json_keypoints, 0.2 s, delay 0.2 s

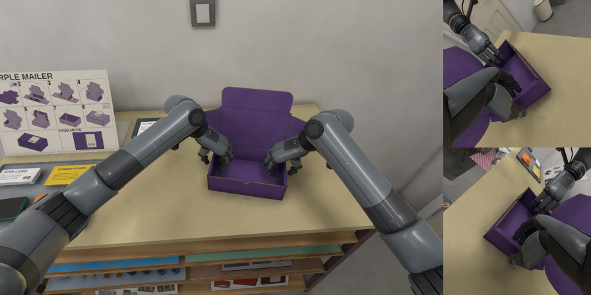R 589 -107 910, 14 -11 -98, 0 99 -11, 33, tips 17 22 123, 26 71 124, 6 71 125, -15 71 121. L 593 108 911, 15 10 -98, 2 99 11, 33, tips 17 -22 123, 26 -73 125, 6 -71 125, -15 -71 121. Base. Camera 131 13 1443, 70 11 -70, 15 -99 0
{"right": {"points": [573.0, -93.4, 1028.4, 589.2, -133.2, 913.3, 589.3, -80.8, 907.3], "thumb": [17.4, 21.8, 123.1], "index": [25.7, 71.1, 124.5], "middle": [5.6, 70.9, 124.5], "ring": [-14.8, 71.5, 120.8]}, "left": {"points": [574.9, 95.9, 1028.8, 593.2, 134.8, 913.7, 592.0, 81.6, 907.9], "thumb": [17.3, -22.0, 123.2], "index": [25.9, -73.0, 125.0], "middle": [5.6, -70.9, 124.5], "ring": [-14.7, -70.9, 120.7]}, "base": [0.0, 0.0, 0.000]}

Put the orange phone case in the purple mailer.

{"right": {"points": [571.8, -119.5, 1091.2, 598.9, -171.4, 976.7, 586.5, -80.4, 969.6], "thumb": [16.7, 1.6, 123.2], "index": [27.8, 91.6, 124.5], "middle": [5.6, 92.3, 124.6], "ring": [-16.3, 91.0, 120.9]}, "left": {"points": [557.5, 130.8, 1078.6, 565.8, 189.6, 964.3, 579.3, 97.1, 956.2], "thumb": [16.7, 0.7, 123.3], "index": [28.3, -94.0, 125.1], "middle": [5.6, -94.4, 124.7], "ring": [-16.8, -93.7, 121.3]}}
